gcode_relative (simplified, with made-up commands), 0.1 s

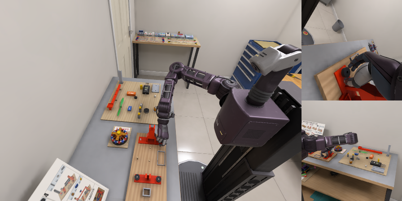R 389 -23 895, 29 11 -95, -34 94 0, 27, tips 12 19 105, 20 60 105, 5 58 105, -8 34 55, -18 33 50. Base. Camera 441 433 1614, 3 -75 -66, -100 -7 4

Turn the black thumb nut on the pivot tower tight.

G91 G1 X-6.0 Y-2.0 Z0.0 A0.0 B0.0 C0.0 S27.8
